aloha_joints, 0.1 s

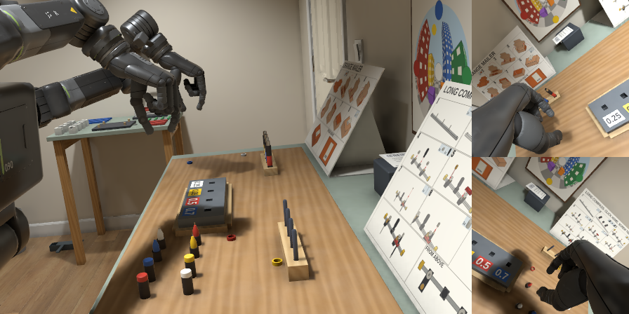R joints 131 47 -94 121 86 -86 74, 433 -149 231, 0 0 -100, 100 0 0, 13, tips 15 27 125, 15 66 125, 6 44 74, -10 40 66, -21 39 60. L joints 107 51 -70 118 76 -97 64, 458 188 219, 0 0 -100, -100 0 0, 13, tips 15 -27 125, 15 -67 126, 6 -44 74, -10 -40 66, -21 -39 60. Torso joints 231. Base. Camera 581 -996 371, -2 97 -24, 100 0 -10
[1.873, 0.886, -1.219, 2.065, 1.331, -1.701, 1.114, 0.14, 0.015, -0.027, 0.125, 0.015, -0.067, 0.126, 0.006, -0.044, 0.074, -0.010, -0.040, 0.066, -0.021, -0.039, 0.060, 2.281, 0.820, -1.634, 2.111, 1.505, -1.506, 1.294, 0.14, 0.015, 0.027, 0.125, 0.015, 0.066, 0.125, 0.006, 0.044, 0.074, -0.010, 0.040, 0.066, -0.021, 0.039, 0.060, 0.231, 0.000, 0.000, 0.000]

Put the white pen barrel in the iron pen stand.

[1.802, 0.921, -1.241, 1.960, 1.257, -1.604, 0.983, 0.14, 0.015, -0.026, 0.124, 0.015, -0.066, 0.126, 0.006, -0.043, 0.075, -0.011, -0.040, 0.066, -0.021, -0.039, 0.060, 2.281, 0.820, -1.634, 2.111, 1.505, -1.506, 1.294, 0.13, 0.015, 0.028, 0.124, 0.015, 0.066, 0.125, 0.006, 0.044, 0.074, -0.011, 0.040, 0.066, -0.021, 0.039, 0.060, 0.231, 0.000, 0.000, 0.000]
